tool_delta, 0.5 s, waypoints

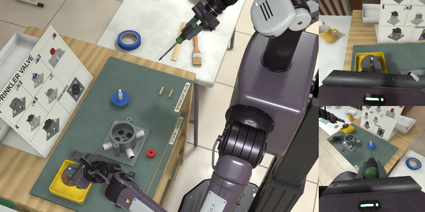R 122 1162 1170, -69 64 -33, -42 0 91, 29. L -283 1312 667, -69 63 36, 47 1 88, 9. Base. Camera 1434, 1 81 58, 100 -1 0

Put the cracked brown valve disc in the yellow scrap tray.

R500500499500500500471 L492500506500500500491 B500500500
